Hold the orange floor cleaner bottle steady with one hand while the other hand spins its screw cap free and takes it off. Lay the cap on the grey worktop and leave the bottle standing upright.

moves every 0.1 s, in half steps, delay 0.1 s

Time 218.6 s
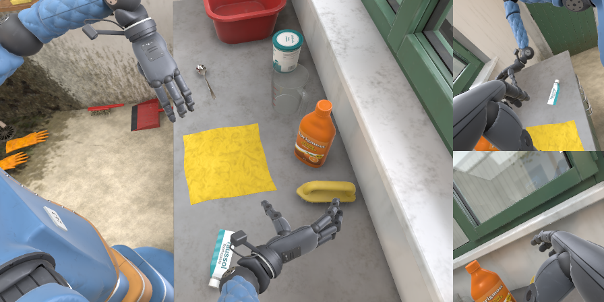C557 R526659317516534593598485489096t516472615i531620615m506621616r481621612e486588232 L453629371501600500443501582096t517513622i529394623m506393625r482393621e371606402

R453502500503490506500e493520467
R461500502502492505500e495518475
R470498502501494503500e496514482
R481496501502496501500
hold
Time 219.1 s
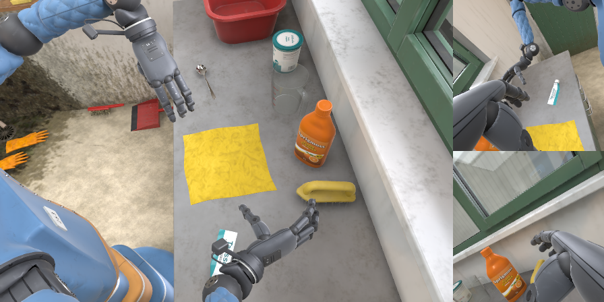C557 R515660317506533594599490497096t516472615i531620615m506621616r481621612e483592224 L454629371501600500443501582096t517513622i529394623m506393625r482393621e371605402

hold
hold
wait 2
R494496499
R494494499
hold
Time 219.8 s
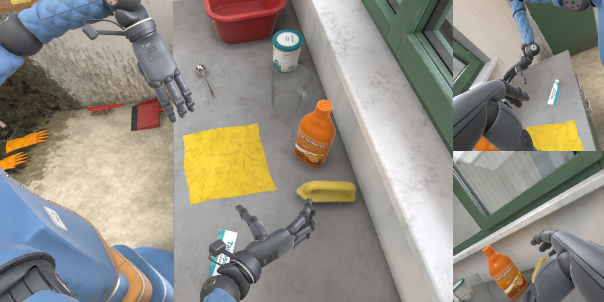C557 R514661317505532594600491497096t516472615i531620615m506621616r481621612e483592223 L454629371501600500443501582096t517513622i529394623m506393625r482393621e371606402

R496496498
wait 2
R498496499
R503494499501502498500
R511494497504504497500e503518490
R516494495506506497500e502528483
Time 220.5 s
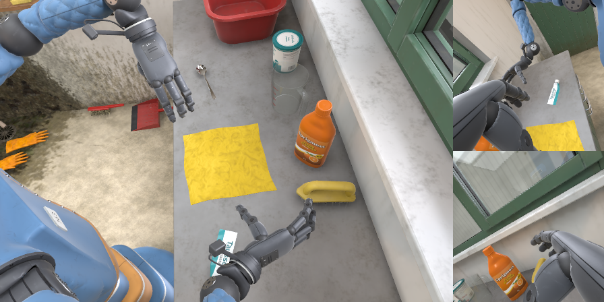C557 R514660317506532594600491497096t516472615i531620615m506621616r481621612e483592223 L453629371501600500443501582096t517513622i529394623m506393625r482393621e371606402

R524492492508510493500e503536481 L496498498
R531490492511512492500e504544480
R535492489514514491500e505554478
R538494488514518491500e505564478
R542496488514520491500e504572480
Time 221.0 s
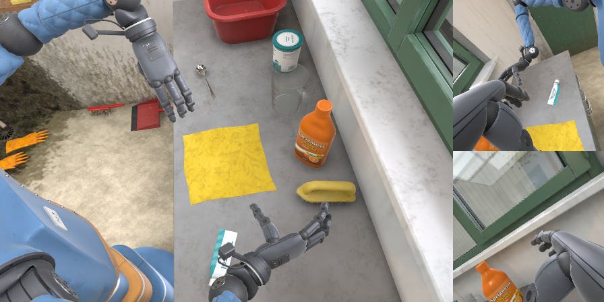C557 R523659315516523596598486487096t516472615i531620615m506621616r481621612e484602218 L454629371501600500443501582096t517513622i529394623m506393625r482393621e371606402

R544500489514522491500e504580484
R543506491515524492500
R541512495514524494500
R538516500514526496500
R536522505514526496500e501604516
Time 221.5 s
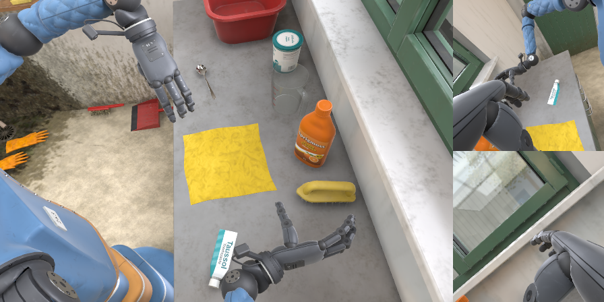C557 R536660313537509592592482465096t516472615i531620615m506621616r481621612e485622215 L454629371501600500443501582096t517513622i529394623m506393625r482393621e371606402

R531528514512526499500e503602529
R523528526511524501500e501598541
R516534533507522504500e499596549
R511530544507520504500e498588560
R502534553506518506500e497584571
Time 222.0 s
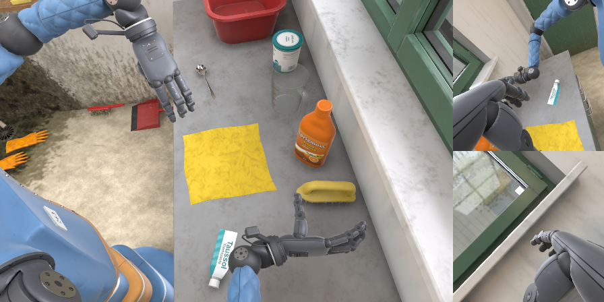C557 R545668317558500582581486443096t516472615i531620615m506621616r481621612e485649223 L454629371501600500443501582096t517513622i529394623m506393625r482393621e371605402

R497528562505516507500e496572577
R489526569503514508500e495564583
R483520575502512510500e493556587
R478514576502508510500e491546586
R473508576500506509500e488536582
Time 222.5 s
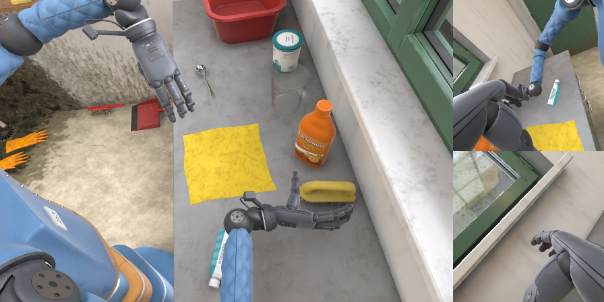C557 R545676335569501572572495431096t516472615i531620615m506621616r481621612e484668244 L454629371501600500443500582096t517513622i529394623m506393625r482393621e371606402

R470502574499504506500e487528581
R468498569499504506500e488520575
R468496565499502506500e489514569
R470494557497500505500
R473492547498500504500
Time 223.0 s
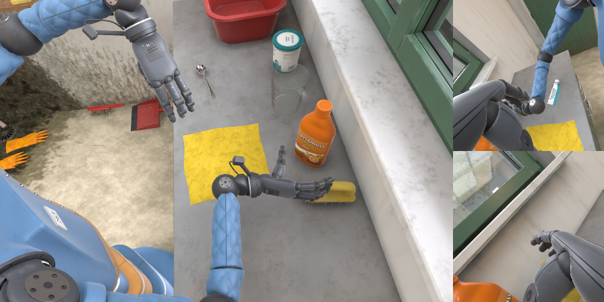C557 R538678354572507569570499428096t516472615i531620615m506621616r481621612e480675264 L453629371501600500443501582096t517513622i529394623m506393625r482393621e371606402

R478492538498500504500
R482492529
R486494518
hold
hold
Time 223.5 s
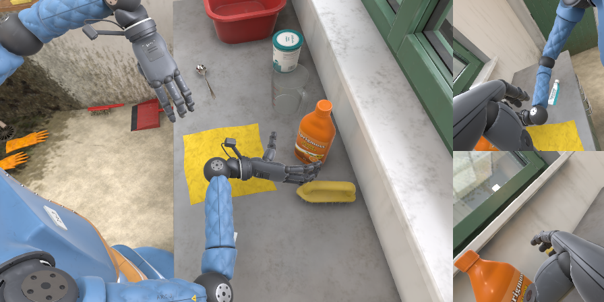C557 R533677364572510569569500428096t516472615i531620615m506621616r481621612e478676274 L453629371501600500443501582096t517513622i529394623m506393625r482393621e371606402

R501498503e494486506
R516504517
R531508535
R546516549499500502500
R556512557
